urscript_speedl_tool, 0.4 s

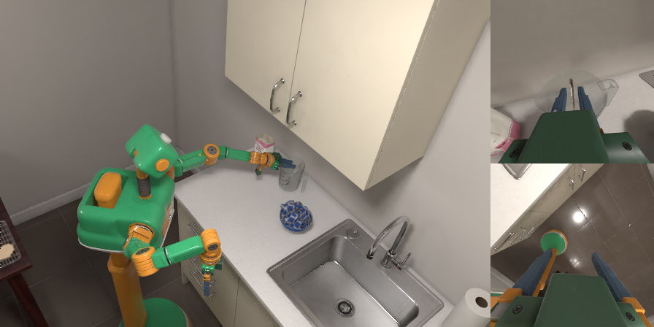R -31 1334 806, 0 100 0, -14 0 -99, 80. L 318 1458 1520, 81 46 35, 40 -1 -92, 22. Camera 1597, 5 69 72, 100 -7 0

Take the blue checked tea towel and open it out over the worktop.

speedl(in_tool([0.000, 0.000, 0.000, 0.00, 0.00, 0.00]), a=5) # right
rq_move(0) # right
speedl(in_tool([0.014, 0.002, -0.041, 0.00, 0.00, 0.00]), a=5) # left
rq_move(186) # left
